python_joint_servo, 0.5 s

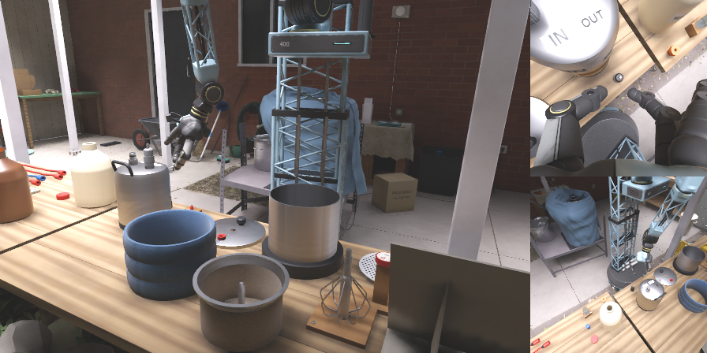R joints 29 68 -11 127 13 -36 96, 407 -383 189, 13 -43 -89, -77 -61 18, 34, tips 0 -31 175, 30 124 157, 0 26 177, -30 124 157. Torso joints 823. Camera 1492 297 507, -91 -29 -29, -31 95 1
arm.servo_j([0.504, 1.195, -0.185, 2.209, 0.228, -0.625, 1.681])
arm.gripper.move(0.034)
arm.move_thumb(0.000, -0.031, 0.175)
arm.move_index(0.030, 0.124, 0.157)
arm.move_middle(0.000, 0.026, 0.177)
arm.move_ring(-0.030, 0.124, 0.157)
torso.move(0.823)

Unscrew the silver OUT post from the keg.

arm.servo_j([0.547, 0.956, -0.197, 2.016, 0.104, 0.038, 1.579])
arm.gripper.move(0.042)
arm.move_thumb(0.000, -0.034, 0.176)
arm.move_index(0.030, 0.125, 0.157)
arm.move_middle(0.000, 0.032, 0.178)
arm.move_ring(-0.030, 0.125, 0.157)
torso.move(0.821)
